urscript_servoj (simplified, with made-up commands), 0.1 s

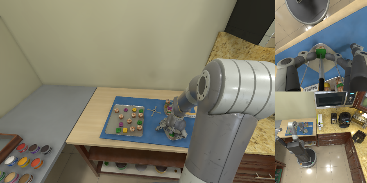R joints 11 14 -3 130 -10 41 -77, 443 -93 52, 0 0 -100, 63 78 0, 25, tips 0 -26 158, 30 100 174, 0 22 160, -30 100 173. Torso joints 733. Base. Head -2 39. Camera 26 154 754, 78 -3 -63, -4 -100 0
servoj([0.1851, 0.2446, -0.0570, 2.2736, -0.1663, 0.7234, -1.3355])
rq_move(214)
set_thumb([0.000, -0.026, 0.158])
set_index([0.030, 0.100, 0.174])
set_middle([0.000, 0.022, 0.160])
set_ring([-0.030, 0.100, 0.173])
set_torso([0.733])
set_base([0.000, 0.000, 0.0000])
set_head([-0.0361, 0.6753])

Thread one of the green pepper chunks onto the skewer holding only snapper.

servoj([0.1851, 0.2426, -0.0570, 2.2734, -0.1669, 0.7254, -1.3360])
rq_move(238)
set_thumb([0.000, -0.025, 0.157])
set_index([0.030, 0.101, 0.173])
set_middle([0.000, 0.020, 0.159])
set_ring([-0.030, 0.101, 0.173])
set_base([0.000, 0.000, 0.0002])
